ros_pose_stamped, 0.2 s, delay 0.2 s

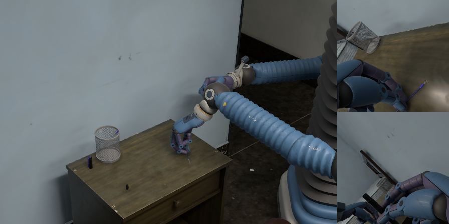R 589 -9 584, 9 100 1, 100 -9 0, 6, tips 15 32 144, 24 52 143, 6 53 142, -10 36 58. L 672 207 491, -5 -1 -100, -98 -19 5, 0, tips 15 -35 143, 24 -45 142, 6 -46 142, -9 -34 60. Camera 627 1658 1560, 6 -84 -54, -100 -9 2
right_pose: {position: {x: 0.5889, y: -0.0086, z: 0.5839}, orientation: {x: -0.518, y: -0.477, z: -0.523, w: 0.479}}
right_gripper: {position: 0.0058}
right_thumb: {thumb_x: 0.0150, thumb_y: 0.0317, thumb_z: 0.1441}
right_index: {index_x: 0.0243, index_y: 0.0523, index_z: 0.1428}
right_middle: {middle_x: 0.0063, middle_y: 0.0527, middle_z: 0.1424}
right_ring: {ring_x: -0.0096, ring_y: 0.0358, ring_z: 0.0579}
left_pose: {position: {x: 0.6725, y: 0.2067, z: 0.4909}, orientation: {x: 0.770, y: -0.638, z: -0.016, w: 0.020}}
left_gripper: {position: 0.0000}
left_thumb: {thumb_x: 0.0150, thumb_y: -0.0354, thumb_z: 0.1434}
left_index: {index_x: 0.0239, index_y: -0.0453, index_z: 0.1421}
left_middle: {middle_x: 0.0058, middle_y: -0.0456, middle_z: 0.1422}
left_ring: {ring_x: -0.0086, ring_y: -0.0345, ring_z: 0.0599}

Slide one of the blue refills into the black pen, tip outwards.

right_pose: {position: {x: 0.5890, y: -0.0088, z: 0.5838}, orientation: {x: -0.518, y: -0.477, z: -0.523, w: 0.479}}
right_gripper: {position: 0.0000}
right_thumb: {thumb_x: 0.0168, thumb_y: 0.0469, thumb_z: 0.1430}
right_index: {index_x: 0.0220, index_y: 0.0434, index_z: 0.1392}
right_middle: {middle_x: 0.0058, middle_y: 0.0447, middle_z: 0.1384}
right_ring: {ring_x: -0.0096, ring_y: 0.0359, ring_z: 0.0579}
left_pose: {position: {x: 0.6500, y: 0.1895, z: 0.4893}, orientation: {x: 0.672, y: -0.740, z: -0.019, w: 0.020}}
left_thumb: {thumb_x: 0.0159, thumb_y: -0.0424, thumb_z: 0.1434}
left_index: {index_x: 0.0226, index_y: -0.0409, index_z: 0.1402}
left_middle: {middle_x: 0.0058, middle_y: -0.0418, middle_z: 0.1400}
left_ring: {ring_x: -0.0094, ring_y: -0.0350, ring_z: 0.0600}
